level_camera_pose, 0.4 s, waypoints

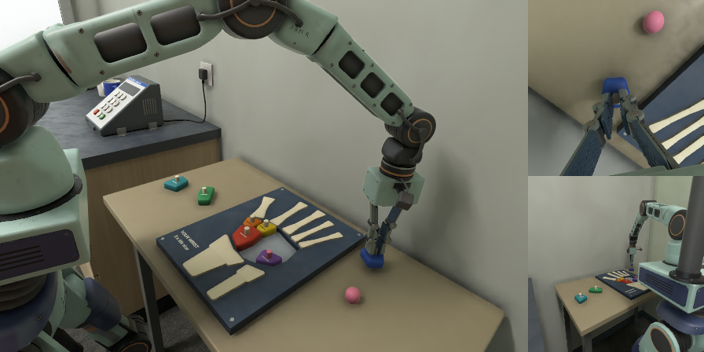R 275 453 552, 0 100 0, -99 0 -14, 12. Base. Camera 516, 2 47 88, 100 -5 0
R569613388500600500401500486012 B500500500

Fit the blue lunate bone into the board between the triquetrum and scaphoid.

R561602388500600500409500458007 B501500500
